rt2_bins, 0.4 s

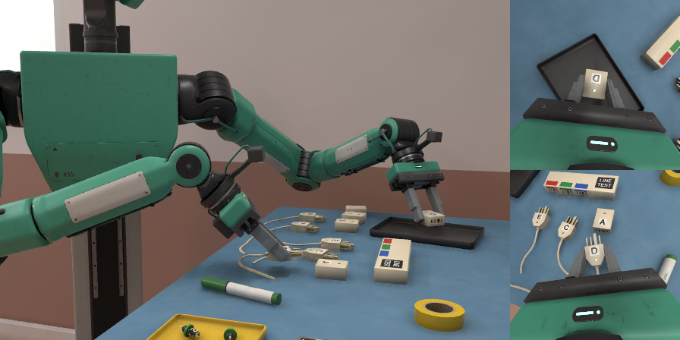R 509 277 39, 15 70 -70, 98 -20 1, 34. L 370 662 45, 60 2 -80, 3 -100 -1, 40. Camera 1339 -6 288, -95 28 -13, 28 96 0

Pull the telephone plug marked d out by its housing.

0 128 128 110 128 128 127 198 127 129 110 127 128 131 186
